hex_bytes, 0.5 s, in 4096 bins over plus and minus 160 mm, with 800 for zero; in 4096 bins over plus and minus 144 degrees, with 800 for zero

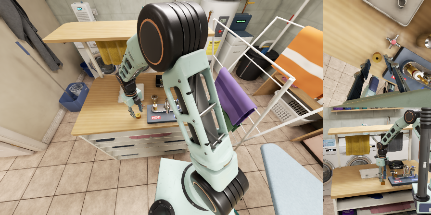R -161 586 404, 0 100 0, 65 0 76, 50. Camera 645, 0 80 60, 100 0 0

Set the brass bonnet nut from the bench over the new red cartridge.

80D80397D800800800A2C
